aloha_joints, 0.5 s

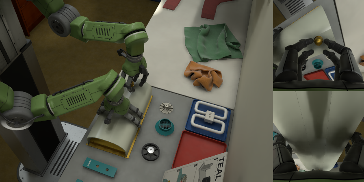R joints -32 -17 32 92 54 -125 -102, 362 32 825, 0 21 -98, -100 0 0, 126, tips 18 -86 139, 18 84 140, -18 82 141, -18 -84 140. L joints -8 -47 80 73 130 135 20, 376 154 890, -1 0 -100, 47 88 0, 27, tips 18 22 147, 18 -22 146, -18 -21 146, -18 21 146. Torso joints 743. Base. Camera 612 -515 1704, -20 60 -77, 94 34 2
[-0.148, -0.828, 1.393, 1.282, 2.262, 2.351, 0.354, 0.22, 0.018, 0.022, 0.147, 0.018, -0.022, 0.146, -0.018, -0.021, 0.146, -0.018, 0.021, 0.146, -0.563, -0.291, 0.552, 1.610, 0.945, -2.180, -1.772, 1.00, 0.018, -0.086, 0.139, 0.018, 0.084, 0.140, -0.018, 0.082, 0.141, -0.018, -0.084, 0.140, 0.743, 0.000, 0.000, 0.000]

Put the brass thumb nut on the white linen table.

[-0.189, -0.923, 1.436, 1.318, 2.290, 2.313, -0.695, 0.22, 0.018, 0.021, 0.146, 0.018, -0.021, 0.146, -0.018, -0.022, 0.146, -0.018, 0.021, 0.146, -0.565, -0.284, 0.541, 1.615, 0.945, -2.185, -1.766, 1.00, 0.018, -0.059, 0.148, 0.018, 0.037, 0.149, -0.018, 0.012, 0.146, -0.018, -0.012, 0.145, 0.742, 0.000, 0.000, 0.000]
